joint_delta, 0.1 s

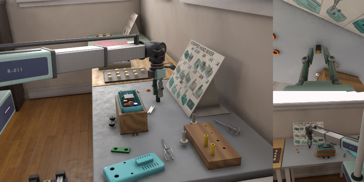R joints -33 85 199 195 0 -85 10, 759 468 48, 0 0 -100, 39 -92 0, 32. Torso joints 686. Base. Camera 493 -791 562, 12 93 -36, 99 -14 -5

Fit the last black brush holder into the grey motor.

R501498499500504505494500 B500500500
